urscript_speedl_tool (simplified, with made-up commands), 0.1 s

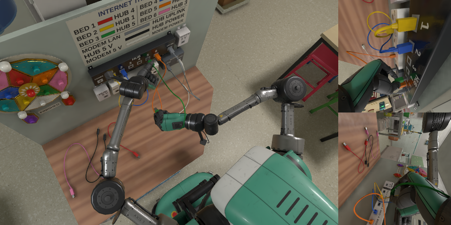R 35 805 337, -48 50 72, -85 -5 -53, 2, tips 14 35 124, 17 59 125, 7 45 63, -10 43 56, -22 42 51. L -2 748 525, 40 5 92, 3 -100 4, 1, tips 17 -36 125, 17 -58 126, 7 -45 62, -10 -43 56, -22 -42 51. Base. Camera 1099, 9 92 39, 100 -9 0

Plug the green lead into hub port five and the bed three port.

right: speedl(in_tool([0.000, 0.000, 0.000, 0.00, 0.00, 0.00]), a=5)
right: rq_move(255)
right: set_thumb([0.000, 0.000, 0.000])
right: set_index([0.000, 0.000, 0.000])
right: set_middle([0.000, 0.000, 0.000])
right: set_ring([0.000, 0.000, 0.000])
right: set_little([0.000, 0.000, 0.000])
left: speedl(in_tool([0.022, 0.000, 0.012, 0.00, 0.00, 0.00]), a=5)
left: rq_move(254)
left: set_thumb([0.000, 0.000, 0.000])
left: set_index([0.000, 0.000, 0.000])
left: set_middle([0.000, 0.000, 0.000])
left: set_ring([0.000, 0.000, 0.000])
left: set_little([0.000, 0.000, 0.000])
set_base([0.000, 0.000, 0.00])
